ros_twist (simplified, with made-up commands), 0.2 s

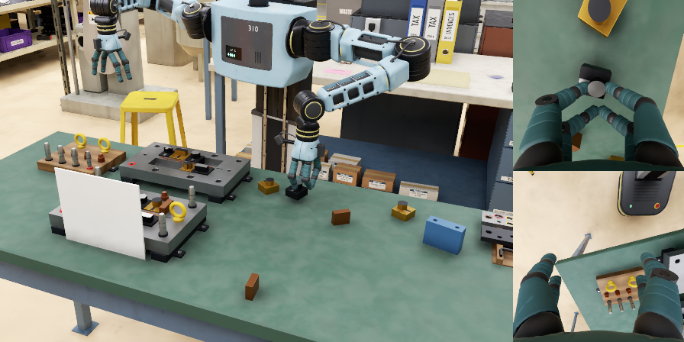R 303 -420 217, 0 0 -100, 0 100 0, 112, tips 19 -66 131, 19 66 131, -19 66 131, -19 -66 131. L 309 350 52, 0 0 -100, -99 -13 0, 18, tips 19 15 130, 19 -20 131, -19 -6 127, -19 6 127. Base. Camera 1420 997 717, -73 -53 -44, -59 80 1

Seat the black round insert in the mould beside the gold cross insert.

right_twist: {linear: {x: -0.002, y: 0.000, z: 0.001}, angular: {x: 0.00, y: 0.00, z: 0.00}}
right_gripper: {position: 0.112}
right_thumb: {thumb_x: 0.000, thumb_y: 0.000, thumb_z: 0.000}
right_index: {index_x: 0.000, index_y: 0.000, index_z: 0.000}
right_middle: {middle_x: 0.000, middle_y: 0.000, middle_z: 0.000}
right_ring: {ring_x: 0.000, ring_y: 0.000, ring_z: 0.000}
left_twist: {linear: {x: 0.028, y: -0.073, z: 0.173}, angular: {x: -0.02, y: 0.05, z: 1.13}}
left_gripper: {position: 0.003}
left_thumb: {thumb_x: 0.000, thumb_y: -0.007, thumb_z: -0.003}
left_index: {index_x: 0.000, index_y: 0.014, index_z: -0.009}
left_middle: {middle_x: 0.000, middle_y: 0.012, middle_z: -0.006}
left_ring: {ring_x: 0.000, ring_y: -0.011, ring_z: -0.008}
cmd_vel: {linear: {x: 0.000, y: 0.000}, angular: {z: 0.00}}
